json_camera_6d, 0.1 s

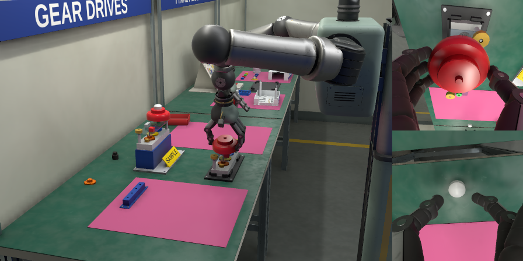R 149 -103 2177, 1 95 32, 96 8 -26, 40, tips 0 -30 145, 23 100 131, 0 28 147, -23 102 129. L 101 40 1529, 6 88 47, -96 -7 26, 81, tips 0 51 145, 23 -43 146, 0 -48 147, -23 -41 147. Base. Camera 642, -1 -95 -32
{"right": {"position": [0.149, -0.103, 2.177], "rotation": [0.274, -0.306, 0.912, 0.962, 0.079, -0.263], "gripper": 0.040, "thumb": [0.000, -0.030, 0.145], "index": [0.023, 0.100, 0.131], "middle": [0.000, 0.028, 0.147], "ring": [-0.023, 0.102, 0.129]}, "left": {"position": [0.101, 0.040, 1.529], "rotation": [-0.265, 0.473, -0.840, -0.962, -0.073, 0.263], "gripper": 0.081, "thumb": [0.000, 0.051, 0.145], "index": [0.023, -0.043, 0.146], "middle": [0.000, -0.048, 0.147], "ring": [-0.023, -0.041, 0.147]}, "base": [0.000, 0.000, 0.000]}

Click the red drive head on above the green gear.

{"right": {"position": [0.149, -0.103, 2.177], "rotation": [0.274, -0.305, 0.912, 0.962, 0.079, -0.262], "gripper": 0.040, "thumb": [0.000, -0.030, 0.145], "index": [0.023, 0.103, 0.129], "middle": [0.000, 0.028, 0.147], "ring": [-0.023, 0.102, 0.130]}, "left": {"position": [0.109, 0.015, 1.575], "rotation": [-0.264, 0.494, -0.828, -0.962, -0.077, 0.260], "gripper": 0.066, "thumb": [0.000, 0.008, 0.135], "index": [0.023, -0.019, 0.143], "middle": [0.000, -0.023, 0.144], "ring": [-0.023, -0.015, 0.142]}, "base": [0.000, 0.000, 0.000]}
